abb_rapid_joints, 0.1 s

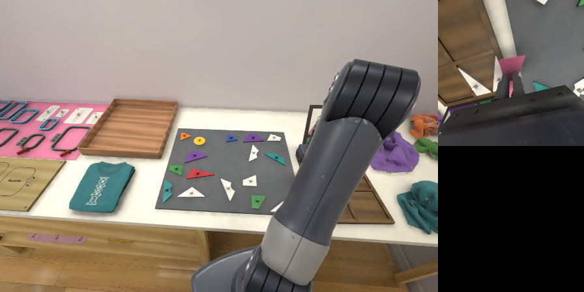R joints 46 38 91 0 51 -30, 366 -321 70, 0 0 -100, 29 96 0, 10. Torso joints 464. Base. Camera 18 130 690, 66 -19 -73, -28 -96 0
MoveAbsJ [46.5,37.6,90.9,0.2,51.4,-29.8], vmax, fine, tool0;
g_MoveTo 10.2;
Set_torso [463.8];
Set_base [0.0,0.0,0.0];

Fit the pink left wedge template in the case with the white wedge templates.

MoveAbsJ [51.4,39.6,87.7,-0.2,52.3,-34.5], vmax, fine, tool0;
g_MoveTo 0.0;
Set_base [0.0,-0.1,0.0];
